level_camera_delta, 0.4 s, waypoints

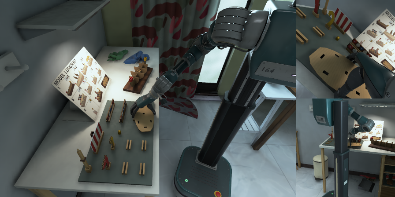R -20 665 605, 0 100 -1, -99 0 -15, 96, tips 15 -16 121, 22 109 122, 4 109 123, -13 107 120, -28 112 97. Base. Camera 695, 1 67 75, 100 -1 0

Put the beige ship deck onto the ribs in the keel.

R500501500500500500499t495516505i499496502m500494501r500493501l500500500 B500500500
